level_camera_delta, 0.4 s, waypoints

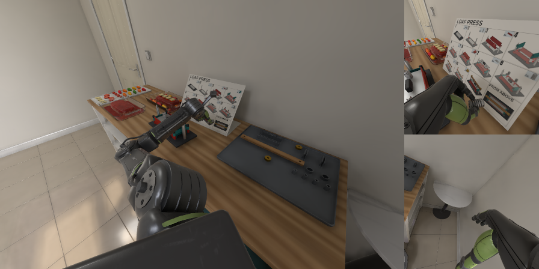R 339 133 -272, 0 100 0, 94 0 33, 96, tips 15 -12 123, 21 106 124, 4 106 125, -13 107 122, -28 104 102. L 39 397 657, 53 81 25, 41 1 -91, 7, tips 15 -31 124, 15 -61 125, 6 -44 65, -10 -40 58, -21 -40 52. Base. Head 71 37. Camera 498, 0 60 80, 100 0 0

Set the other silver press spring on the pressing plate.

R499500500500500500500 L464478500493548530493t501487497i502513496m500499498r500500499l500499499 B500500500
